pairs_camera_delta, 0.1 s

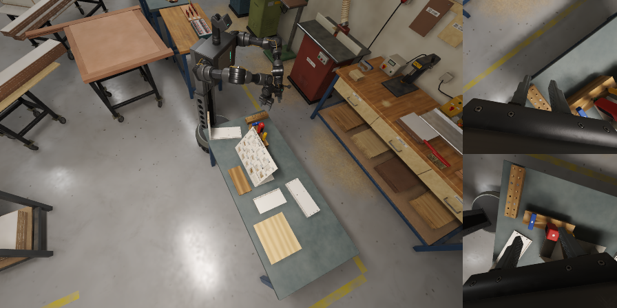R 280 -387 1597, 5 41 91, 79 54 -28, 68. L 442 -491 1745, 27 57 77, -42 79 -44, 35. Base. Camera 1575, 4 -48 -88

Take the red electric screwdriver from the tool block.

R: position x=-1 y=+46 z=+26 rotation rx=-1.2 ry=+5.2 rz=+14.8 | L: position x=+0 y=+0 z=+0
